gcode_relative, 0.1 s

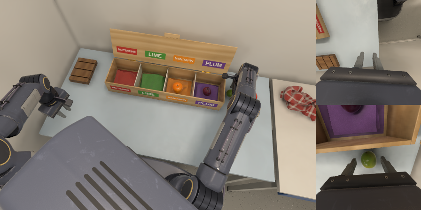R 653 -375 34, 4 0 -100, 100 0 4, 74. L 281 401 242, 0 -1 -100, -98 20 0, 26. Base. Camera 37 -58 1003, 42 8 -90, 19 -98 0

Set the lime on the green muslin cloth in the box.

T1 G91 G1 X-0.1 Y-0.2 Z-2.3
